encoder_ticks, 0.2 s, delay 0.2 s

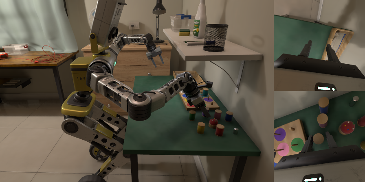R joints 77 51 -76 99 54 -76 57, 578 -261 741, 57 -8 -82, -14 -99 0, 42. L joints 134 75 -118 127 -91 79 -43, 408 294 830, 42 -3 -91, 90 -6 42, 49. Torso joints 172. Base. Camera 246 -1012 1212, -1 91 -42, 100 0 -3
2929,2627,1186,3178,2659,1188,2700,42,3578,2907,706,3494,1017,2944,1559,49,172,0,0,2048

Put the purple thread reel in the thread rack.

2929,2627,1186,3178,2659,1188,2700,0,3578,2907,706,3494,1017,2944,1559,49,172,0,0,2048
